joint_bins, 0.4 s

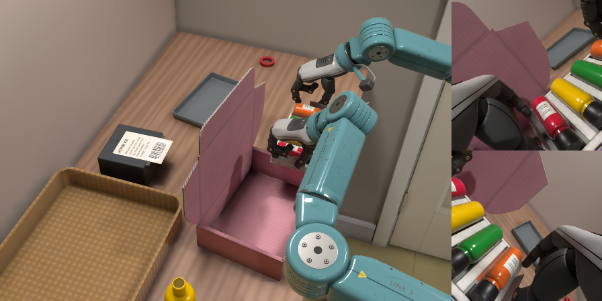R joints 107 26 -64 76 61 -76 19, 738 -134 129, 9 -5 -99, 90 42 6, 21, tips 13 21 125, 15 72 125, 6 43 74. L joints 114 17 -77 91 51 -95 82, 672 48 127, 9 -7 -99, -97 -22 -7, 22, tips 14 -21 124, 16 -72 125, 6 -43 74. Torso joints 83. Base. Camera 233 783 960, 46 -56 -69, -76 -64 1

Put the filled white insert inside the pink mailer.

128 128 128 127 128 128 128 17 129 129 128 128 128 128 128 128 128 128 128 128 128 128 128 128 16 128 127 127 127 128 128 128 128 128 128 121 141 135
